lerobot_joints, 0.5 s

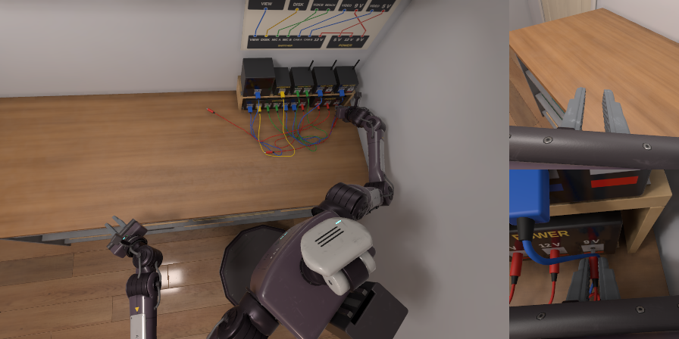R joints -33 41 60 81 -47 -25 56, 309 -772 43, 53 -45 -72, -64 -77 0, 10. L joints 20 75 -37 124 -9 -49 86, 579 300 185, 90 8 -42, 9 -100 0, 21. Torso joints 642. Base. Camera 232 145 1149, 13 -32 -94, -73 -67 12
{"right_j1.pos": -33.2, "right_j2.pos": 40.7, "right_j3.pos": 60.2, "right_j4.pos": 80.5, "right_j5.pos": -47.0, "right_j6.pos": -25.4, "right_j7.pos": 56.2, "right_grip.pos": 9, "left_j1.pos": 20.1, "left_j2.pos": 74.8, "left_j3.pos": -37.1, "left_j4.pos": 123.9, "left_j5.pos": -8.8, "left_j6.pos": -48.9, "left_j7.pos": 86.4, "left_grip.pos": 19, "t1.pos": 642.2, "forward.pos": 0.0, "left.pos": 0.0, "turn_left.pos": 0.0}

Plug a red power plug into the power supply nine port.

{"right_j1.pos": -29.9, "right_j2.pos": 44.3, "right_j3.pos": 56.9, "right_j4.pos": 75.1, "right_j5.pos": -45.7, "right_j6.pos": -24.9, "right_j7.pos": 55.5, "right_grip.pos": 0, "left_j1.pos": 20.4, "left_j2.pos": 74.2, "left_j3.pos": -37.1, "left_j4.pos": 123.6, "left_j5.pos": -9.1, "left_j6.pos": -49.1, "left_j7.pos": 86.1, "left_grip.pos": 19, "t1.pos": 642.0, "forward.pos": -0.2, "left.pos": 0.1, "turn_left.pos": -0.1}
